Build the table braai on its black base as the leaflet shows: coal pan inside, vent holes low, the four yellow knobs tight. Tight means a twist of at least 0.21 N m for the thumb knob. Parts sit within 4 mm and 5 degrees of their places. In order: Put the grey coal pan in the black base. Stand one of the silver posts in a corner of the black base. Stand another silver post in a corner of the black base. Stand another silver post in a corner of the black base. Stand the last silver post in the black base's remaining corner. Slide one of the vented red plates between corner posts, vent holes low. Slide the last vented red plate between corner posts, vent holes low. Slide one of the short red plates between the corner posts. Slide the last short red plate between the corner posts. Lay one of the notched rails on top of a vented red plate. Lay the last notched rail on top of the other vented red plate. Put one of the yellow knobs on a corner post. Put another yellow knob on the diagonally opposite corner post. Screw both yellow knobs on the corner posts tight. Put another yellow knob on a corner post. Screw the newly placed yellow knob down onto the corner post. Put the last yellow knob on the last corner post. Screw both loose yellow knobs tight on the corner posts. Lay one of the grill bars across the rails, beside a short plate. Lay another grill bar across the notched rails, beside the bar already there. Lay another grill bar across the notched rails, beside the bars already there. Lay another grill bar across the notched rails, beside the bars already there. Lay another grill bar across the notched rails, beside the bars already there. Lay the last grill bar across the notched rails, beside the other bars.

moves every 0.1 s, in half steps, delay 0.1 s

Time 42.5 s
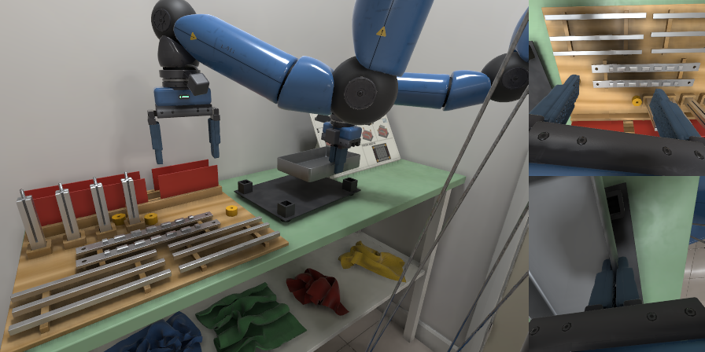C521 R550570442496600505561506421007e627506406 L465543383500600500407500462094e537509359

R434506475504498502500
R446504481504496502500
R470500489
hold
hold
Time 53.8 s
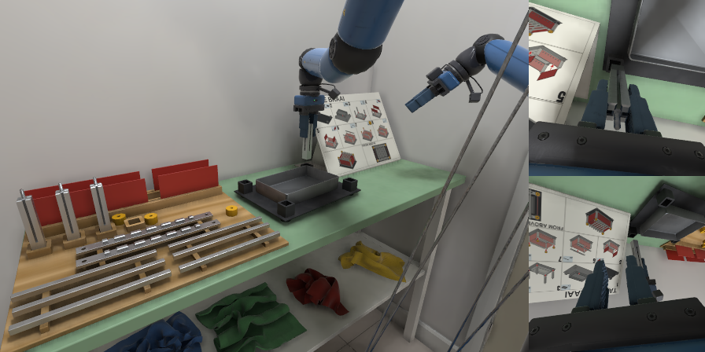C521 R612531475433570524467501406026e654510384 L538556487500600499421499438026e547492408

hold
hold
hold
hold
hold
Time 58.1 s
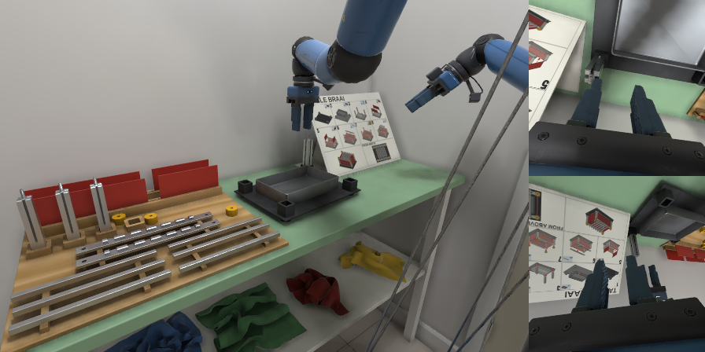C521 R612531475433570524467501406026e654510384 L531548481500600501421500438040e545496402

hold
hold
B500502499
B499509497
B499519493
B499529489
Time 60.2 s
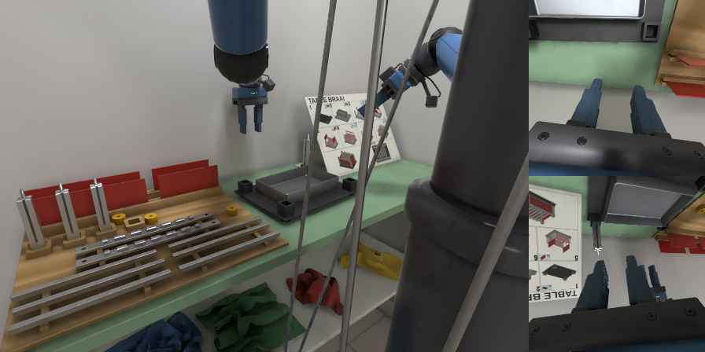C521 R569530451438570535452501412026e597510355 L491548470500600500412500452040e492496390

hold
hold
R496498499
hold
hold
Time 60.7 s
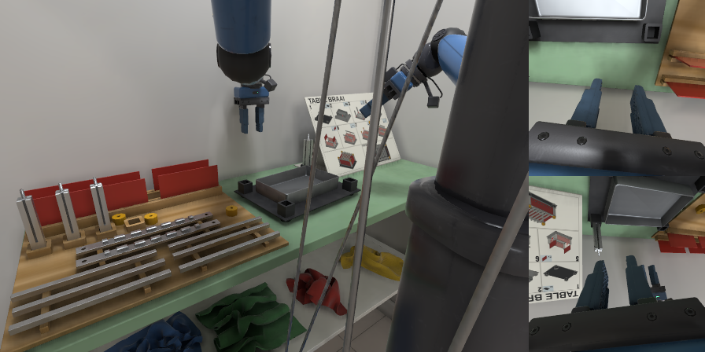C521 R570530451438570534452501412026e597510355 L491548470500600500412500452040e493496390

L503500500
hold
R506500499 L498498496500500500503
R526500503 L476500475
R552500509 L452502452500498500500
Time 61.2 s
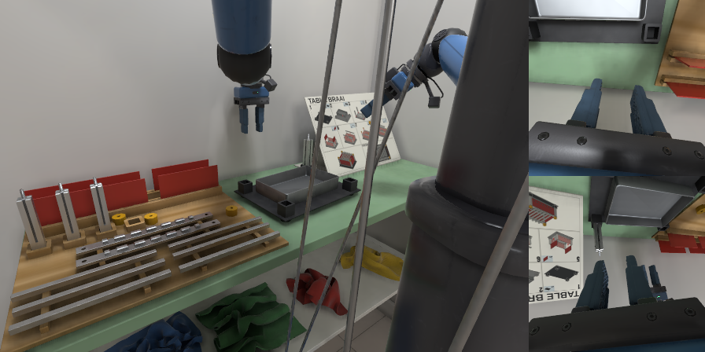C521 R571531452438570534452500412026e597510355 L492548470500600500412500452040e492496390

R574500514 L434504435
R585500516 L426504426500498500500
R592500517 L425504422
R592500517 L425504422500498500500
R591502519 L425504422
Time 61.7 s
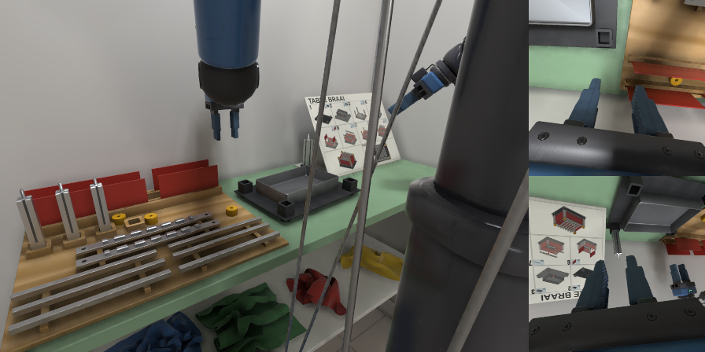C521 R593531456437570534452501412026e598511364 L472549450500600501413500450043e487504374

R587502518498502499500 L423506420499498502500
R572500513 L422506422499496502500
R550500508 L422504422
R526500503 L423504420497498500500
L423504420497498500500
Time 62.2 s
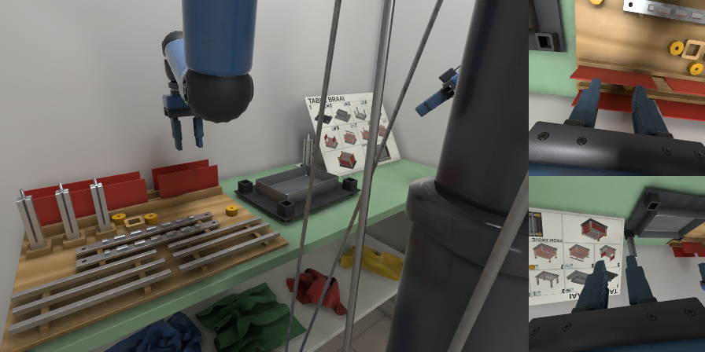C521 R612531459438570534452500412026e605510375 L451550428500600501415501448043e485509359

L422504422499498502500
L423504423499498502500
L423506423499498502500
L422504422500498500500
L422504422500496500500
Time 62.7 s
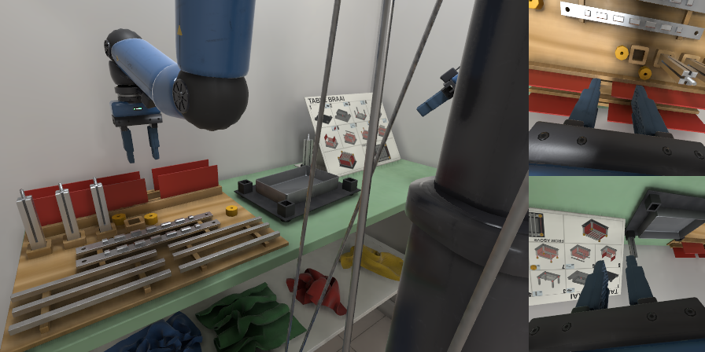C521 R613531459438570534452500412026e605510375 L430552407500600500416500446043e484510351

L425504425
L437504438
L453502456
L475500477
R502500501 L491500492499498502500
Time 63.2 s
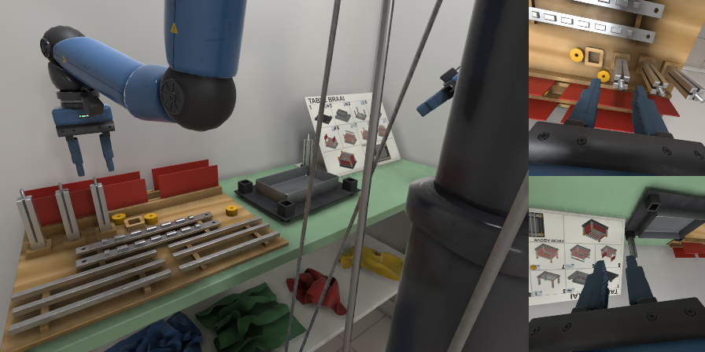C521 R612531459438570534452500412026e605510375 L413552390501600501416501445043e480509349

hold
L500498500499500502500
hold
L500504500
L499518502
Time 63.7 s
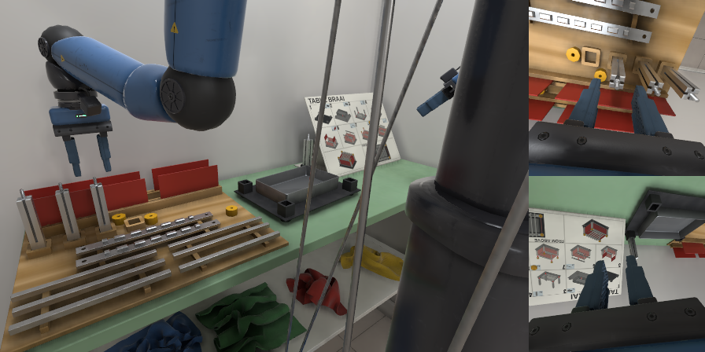C521 R613531459438570534452500412026e605510375 L413552390500600500417500445043e480509349

L499534502
L500550500
L500558500
L500550500
L500536500
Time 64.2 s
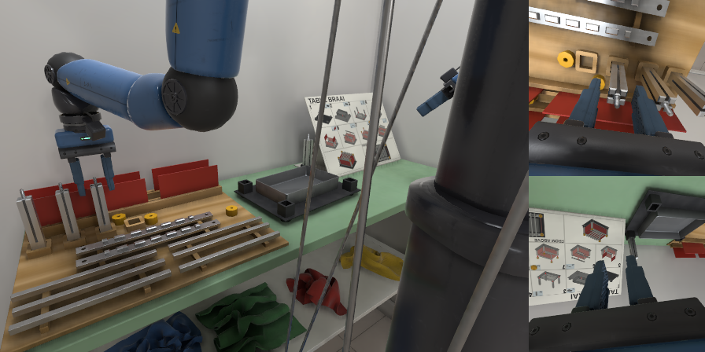C521 R613531459438570534452500412026e605510375 L413564390500600500417500445043e481510348

L500526500
L500520500
L500510500
L500502500
hold
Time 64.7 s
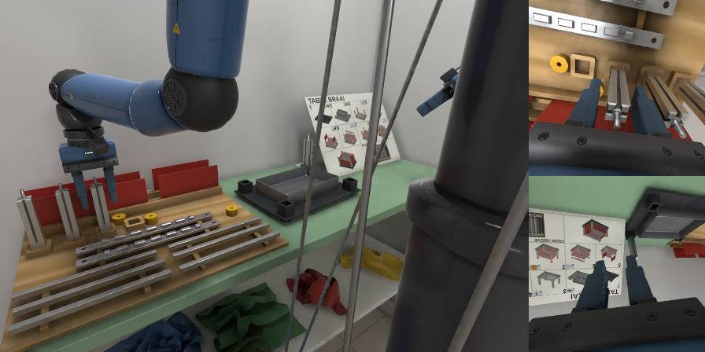C521 R613531459438570534452500412026e605510375 L413570390500600500417500445043e481510348

L500500500500500500460
L500500500500500500460
L500498500500500500460
hold
L500500500500500500473
hold
L500486500
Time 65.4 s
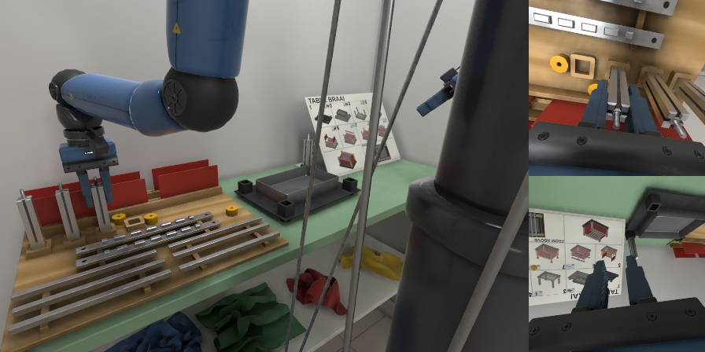C521 R613531459438570534452500412026e605510375 L413570390500600500417500445026e481510348

L500462500
L500448500
L500450500
L501464498
L501484498
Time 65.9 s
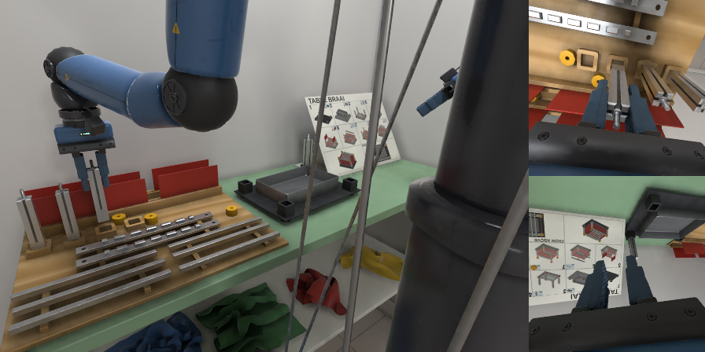C521 R613531459438570534452500412026e605510375 L413561390500600500417500445026e481510348

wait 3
L500498500
hold
L498498499
hold
hold
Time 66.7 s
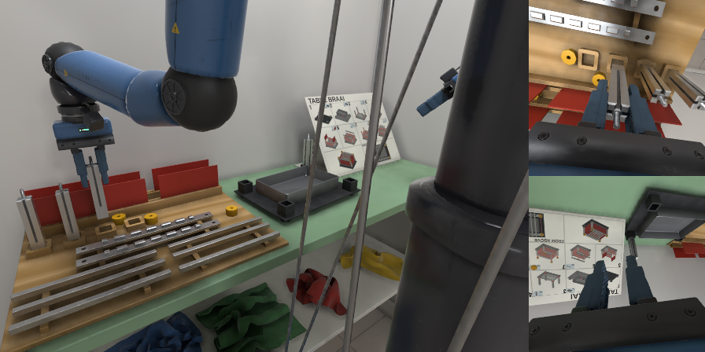C521 R613531459438570534452500412026e605510375 L413559390500600500417500445026e480510349

L500498500
hold
L516498506
L544496519
L572496529500498500500
L590496536
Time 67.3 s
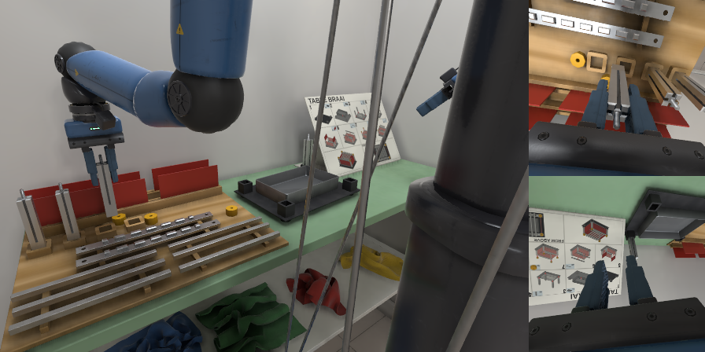C521 R612531459438571534452500412026e605510375 L417559392500600500417500445026e483510348

L597496539
L597496539
L597496539501498498500
L597496539
L597496539
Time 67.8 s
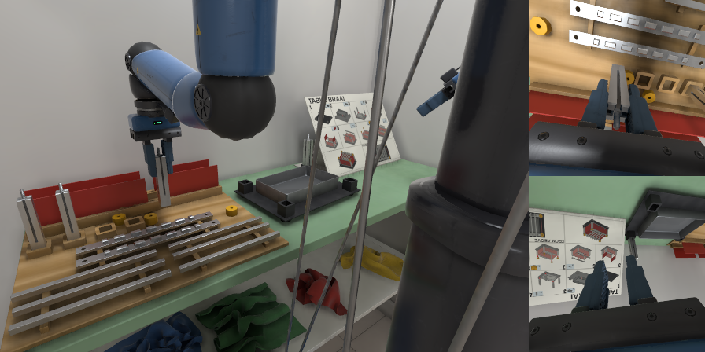C521 R613531459438570534452500413026e605510375 L446558404499600500418499443026e493511341

L597496539501498498500
L600496539
L600494539498498499500
L599494541
L596496541501498498500
